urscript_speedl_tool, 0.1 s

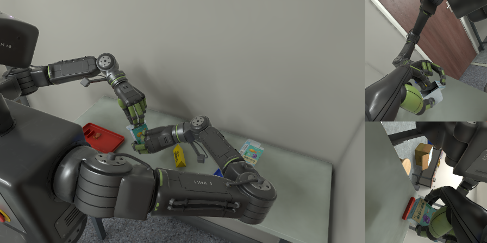R -120 684 698, -58 48 66, -75 0 -66, 51, tips 15 13 124, 24 79 126, 6 79 125, -10 43 56, -22 42 51. L -156 635 739, 23 94 -26, -61 34 72, 25, tips 15 -25 124, 24 -65 125, 6 -66 125, -10 -41 65, -22 -40 57. Base. Camera 773, 1 65 76, 100 -1 0

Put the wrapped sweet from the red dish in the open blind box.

speedl(in_tool([0.000, 0.000, 0.000, 0.00, 0.00, 0.00]), a=5) # right
rq_move(159) # right
set_thumb([0.000, 0.000, 0.000]) # right
set_index([0.000, 0.000, 0.000]) # right
set_middle([0.000, 0.000, 0.000]) # right
set_ring([0.000, 0.000, 0.000]) # right
set_little([0.000, 0.000, 0.000]) # right
speedl(in_tool([-0.004, -0.016, -0.008, 0.00, 0.00, 0.00]), a=5) # left
rq_move(172) # left
set_thumb([0.000, 0.000, 0.000]) # left
set_index([0.000, 0.000, 0.000]) # left
set_middle([0.000, 0.000, 0.000]) # left
set_ring([0.000, 0.000, 0.000]) # left
set_little([-0.001, 0.000, 0.009]) # left
set_base([0.000, 0.000, 0.00])
